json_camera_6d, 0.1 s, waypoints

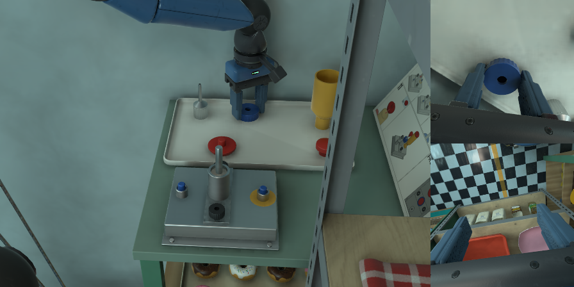R -155 281 486, 1 79 62, 9 -62 78, 94. L 73 -77 1163, 1 78 62, -90 28 -33, 48. Base. Camera 682, -1 -79 -62
{"right": {"position": [-0.155, 0.281, 0.486], "rotation": [-0.996, -0.047, 0.075, 0.088, -0.617, 0.782], "gripper": 0.094}, "left": {"position": [0.073, -0.077, 1.163], "rotation": [0.432, 0.560, -0.707, -0.902, 0.278, -0.332], "gripper": 0.048}, "base": [0.000, 0.000, 0.000]}

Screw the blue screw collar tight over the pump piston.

{"right": {"position": [-0.155, 0.281, 0.486], "rotation": [-0.996, -0.047, 0.075, 0.088, -0.617, 0.782], "gripper": 0.094}, "left": {"position": [0.073, -0.085, 1.156], "rotation": [0.424, 0.557, -0.714, -0.906, 0.269, -0.327], "gripper": 0.039}, "base": [0.000, 0.000, 0.000]}
